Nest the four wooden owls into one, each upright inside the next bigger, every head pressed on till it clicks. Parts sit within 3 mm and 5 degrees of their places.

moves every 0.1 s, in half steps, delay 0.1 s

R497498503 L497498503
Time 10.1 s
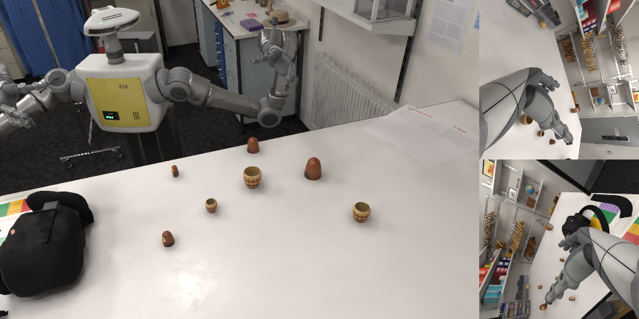C538 R347613478598497482484542411104t509490633i525612635m507613635r489613631e249671514 L518611506451491413422461548104t509510633i525388635m506387635r489387631e520690580

Re484484512
Re455460535
Re443442548
Re443432554
Re446430557
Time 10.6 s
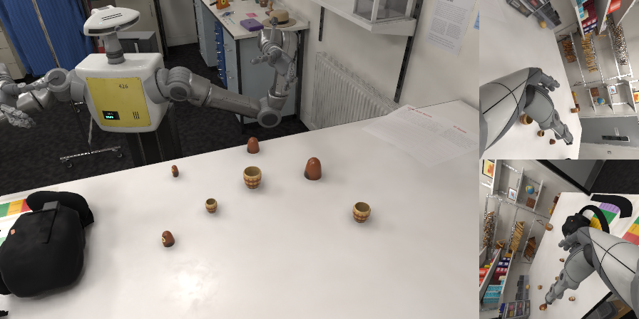C538 R347613478598497481484542411104t509490633i525612635m507613635r489613631e242664520 L517611506451491413422461548104t509510633i525388635m506387635r489387631e520690580

Re455426556
Re462426554
Re470430551
Re482458532
hold
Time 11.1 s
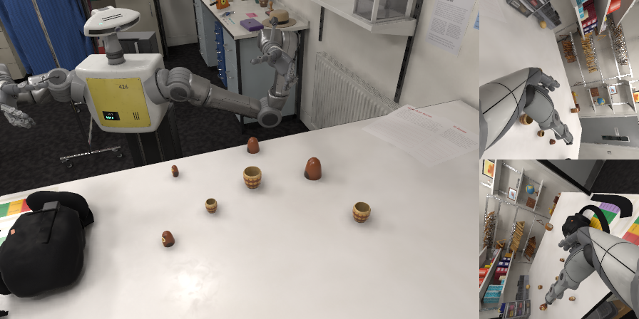C538 R347613478598497481484542411104t509490633i525612635m507613635r489613631e230644534 L518611506451491413422461548104t509510633i525388635m506387635r489387631e520690580

hold
hold
hold
B500501501
B500507505
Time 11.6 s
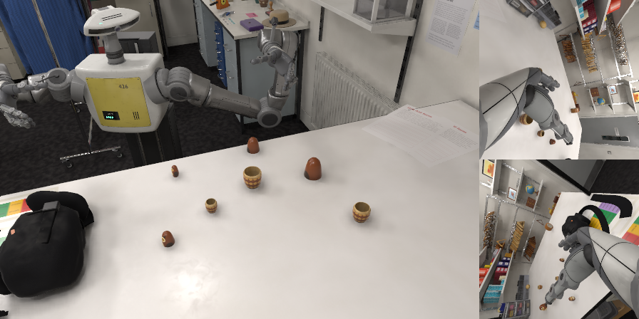C538 R347613478598497482484542411104t509490633i525612635m507613635r489613631e230643536 L518611506451491413422461548104t509510633i525388635m506387635r489387631e520690580

B499517511
B499528519
B498539526
B498548532
B497555537
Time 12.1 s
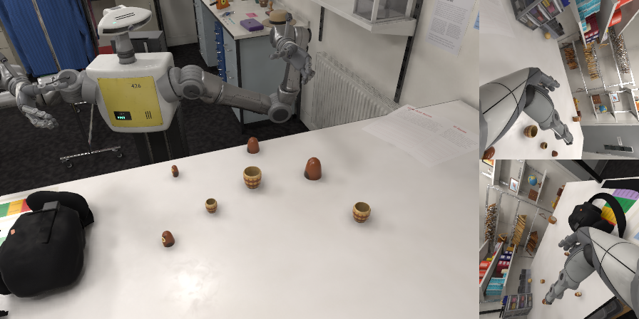C538 R368613476599497488491542410104t509490633i525612635m507613635r489613631e245643527 L537611514457492410418461543104t509510633i525388635m506387635r489387631e532690587

B496561542
B496565544
B496565544
B495565544
B496563543
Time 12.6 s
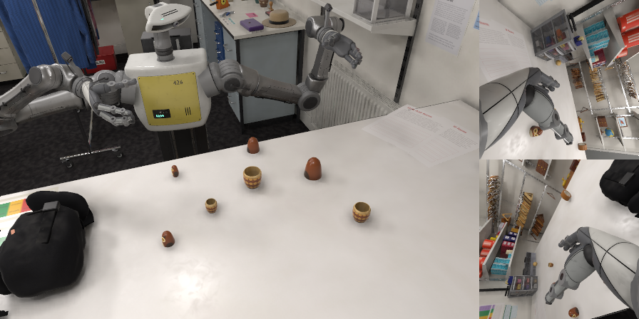C538 R422613476600497504505542409104t509490633i525612635m507613635r489613631e289643507 L582612541472491404413461529104t509510633i525388635m506387635r489387631e564690611

B497558539
B497551535
B497543529
B498534523
B499522515
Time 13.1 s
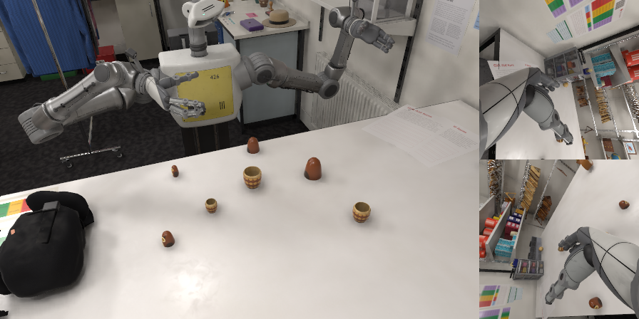C538 R465613482598497517517542411104t509490633i525612635m507613635r489613631e332643496 L616612568484491402410461518104t509510633i525388635m506387635r489387631e590690637

B500511508
hold
hold
hold
hold
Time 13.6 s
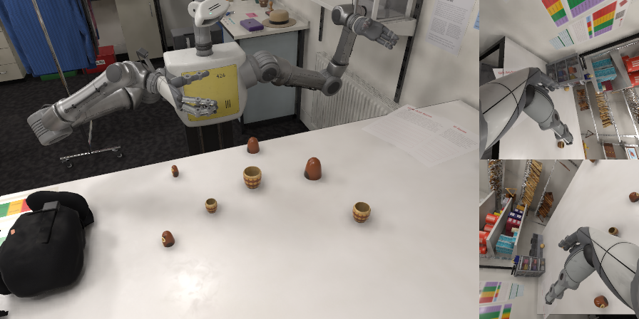C538 R471613483598497519519542411104t509490633i525612635m507613635r489613631e341643494 L619611572487492401409461516104t509510633i525388635m506387635r489387631e595690642

hold
hold
hold
hold
E489501
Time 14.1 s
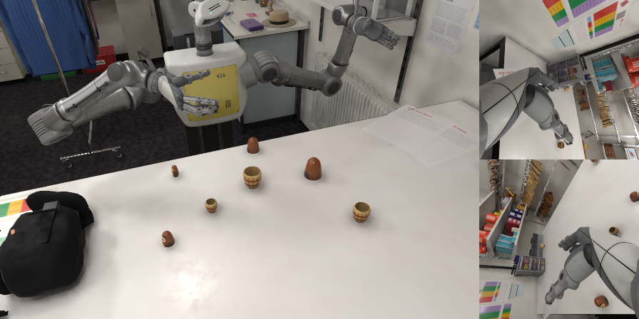C538 R471613484598497519519542411104t509490633i525612635m507613635r489613631e341643493 L620611572487491401409461516104t509510633i525388635m506387635r489387631e595690642

E465502
E432504
E400505
E375506
E362507
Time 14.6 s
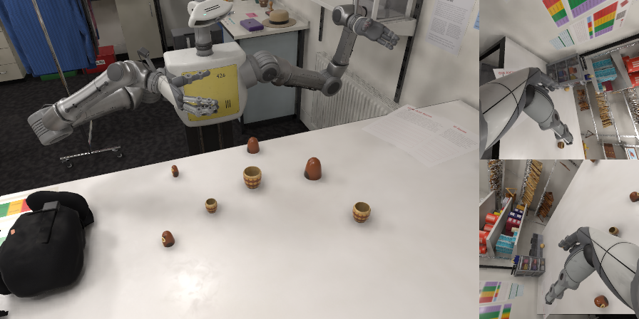C538 R471613484598497519519542411104t509490633i525612635m507613635r489613631e341643493 L620611572487491401409461516104t509510633i525388635m506387635r489387631e595690642

E362507
E377507
E403505
E439503
hold
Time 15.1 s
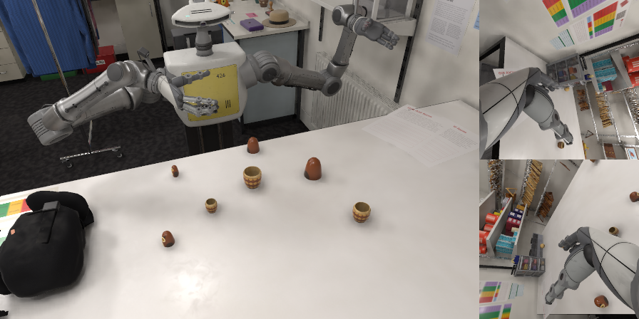C538 R471613484598497519519542411104t509490633i525612635m507613635r489613631e341643493 L620611572487491401409461516104t509510633i525388635m506387635r489387631e595690642

hold
hold
hold
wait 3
Ri499500500m500496500
Ri497500500m499475496r499483501
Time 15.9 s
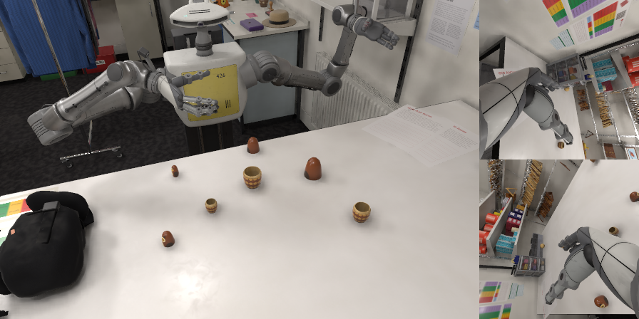C538 R471613484598497519519542411104t509490633i525612635m507613635r489613631e341643493 L620611572487491401409461516104t509510633i525388635m506387635r489387631e595690642

Ri494500500m499446477r499454491
Ri493500499m500443458r500434460
Rm501464454r501449443
Rm501486471r502478451
Rr501497476
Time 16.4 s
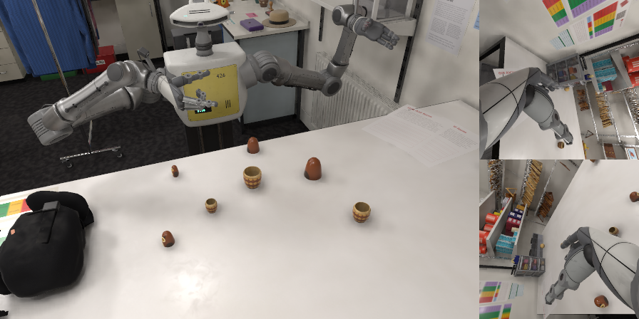C538 R471613484598497519519542411075t509490633i517612634m506549590r488543585e341643493 L620611572487491401409461516104t509510633i525388635m506387635r489387631e595690642

Rm500498493
hold
Rt500502501i499498501
R488506501498498502500t501506501i499491502m500500499
R472518500493496507500t501509501i499487502
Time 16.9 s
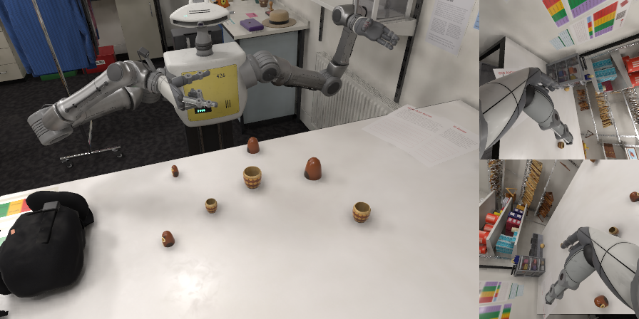C538 R471613484598497519519542411073t509491633i516612634m506547580r489543572e341643493 L620611572487491401409461516104t509510633i525388635m506387635r489387631e595690642

R454536496487494513500t501510500i500486500
R438554493481492516500i500490499
R430566492478490520500i500492500
R430570492476490522500t500502498i500491500
R434574493476490524500t501505500i500490500
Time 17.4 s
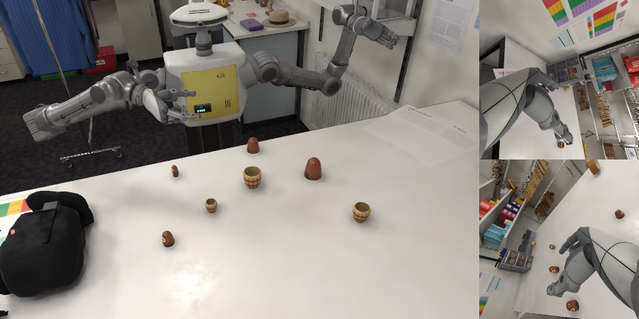C538 R457627482596516525519531407052t511502634i516593635m506547580r489543572e329648506 L620611572487491401409461516104t509510633i525388635m506387635r489387631e595690642

R436576495476490524500t501509500i500489500
R438580495478488522500t502511500i500489500
R440580495478488522500t502511500i500495500
R442582493476490524500t502511500i500495500
R446584496476490524500t501509500i500496500
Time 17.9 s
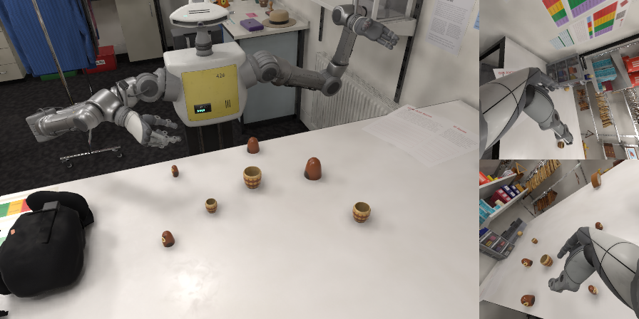C538 R440649480587541527523515404032t513515634i516579635m507547580r489543572e319659523 L620611572487491401409461516104t509510633i525388635m506387635r489387631e595690642

R452584498478490524500t501508500
R460582501480490522500t499498500
R474572502482492519500t500509498i501487497m500500498r500501498
R490554503487494513500t500500501i500499500m500500501r500501500
R500530504491496509500t501504500m500500501
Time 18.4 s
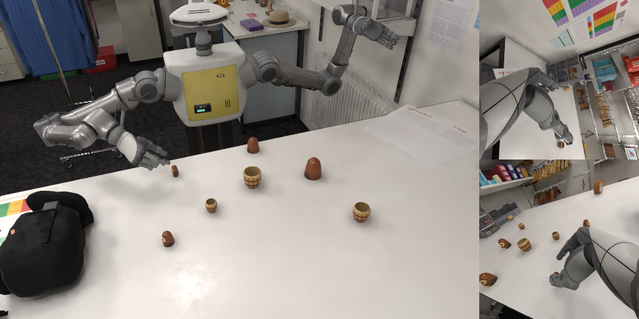C538 R429671480575562524529501404018t514524633i517570634m507547579r489544571e316671535 L620611572487491401409461516104t509510633i525388635m506387635r489387631e595690642

Rt500503500i500499500m500500501r500500501
Rt500502500i499503500
hold
hold
hold
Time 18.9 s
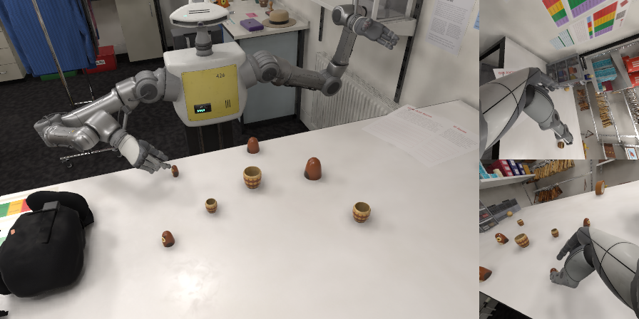C538 R430674480573564523530500405018t515526634i516574635m507547580r489544572e316672535 L620611572487491401409461516104t509510633i525388635m506387635r489387631e595690642

hold
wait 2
R507512507t500502500i500499500
R517526511t500501500i500498500
R521530512t500505499i500496499m500500499r500500499
R517526509t500501500i500499500m500501500r500499500
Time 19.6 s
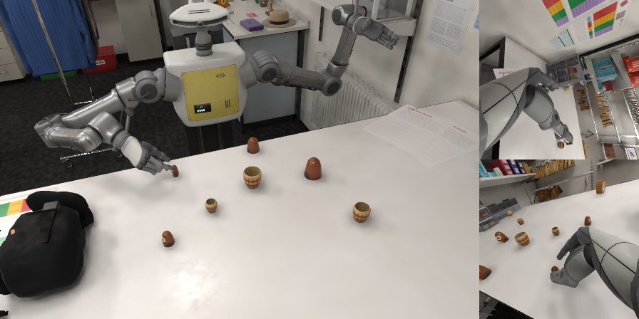C538 R432677481573564523531500405017t515527634i516574635m507547580r489544572e316673535 L620611572487491401409461516104t509510633i525388635m506387635r489387631e595690642

R509514507t500499500
R502504502t500502500i501497500r500500499
Rt500500501i500500501m500500501r500501500
R498498502t501504500i500497500r500501500
Rt501504500i500496500r500500501
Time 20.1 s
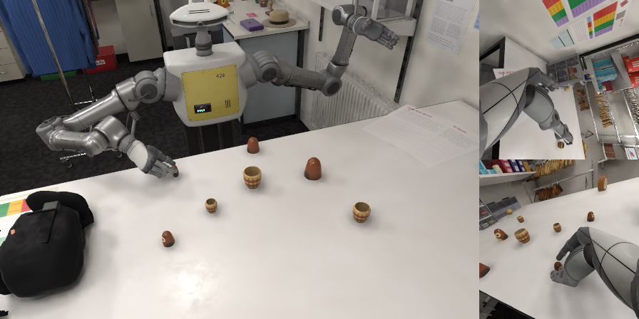C538 R434681482573564523530500405014t515530634i517572635m507547580r489544571e317675534 L620611572487491401409461516104t509510633i525388635m506387635r489387631e595690642

Rt501505500i500494500
Ri500495500
Rt501503500i500495500
Rt501504500i501494500
Rt501504500
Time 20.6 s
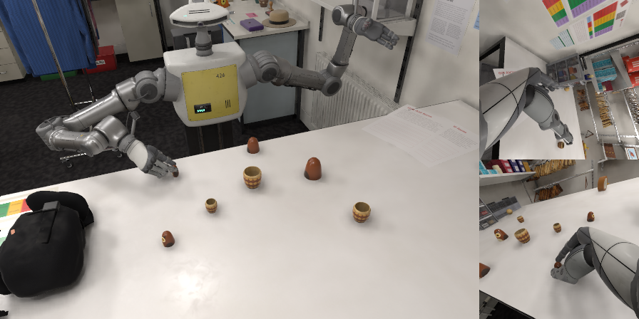C538 R434681482573564523530500405006t516535634i517566636m507547580r489544572e317675534 L620611572487491401409461516104t509510633i525388635m506387635r489387631e595690642

Rt500501499i500498499
Rt500505498i500494497m500500498r500500498
Rt501508498i501492497m500500496r500500497
R498496502t501509498r500500497
R498480502t501509498m500500497r500500497
